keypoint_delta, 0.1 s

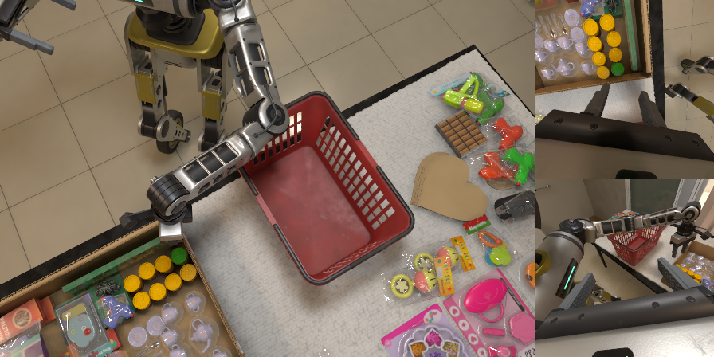R -416 735 590, 87 45 -20, -18 -11 -98, 110. L -217 1003 241, -15 99 -7, -12 5 99, 52. Camera 1241, 0 94 34, 100 0 0

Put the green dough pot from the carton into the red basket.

R500500500 L472544473530502510517506509
